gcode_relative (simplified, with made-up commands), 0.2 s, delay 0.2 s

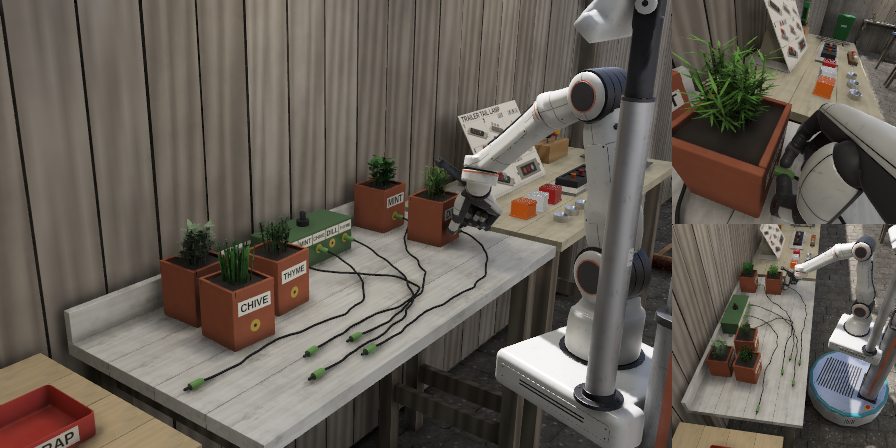R 648 -101 886, 40 15 -90, 35 -94 0, 2, tips 22 49 154, 26 81 158, 9 64 89, -14 62 80, -31 60 72. Base. Camera -813 1206 1573, 80 -50 -33, -53 -85 0

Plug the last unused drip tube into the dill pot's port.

G91 G1 X-1.8 Y-1.0 Z-1.0 A0.3 B-0.4 C0.2 S11.1
M100 (thumb) 0.3 2.1 0.0
M100 (index) 0.0 -1.0 0.0
M100 (middle) -1.0 -1.1 5.8
M100 (ring) 0.1 -5.7 3.5
M100 (little) 0.6 -3.6 6.1
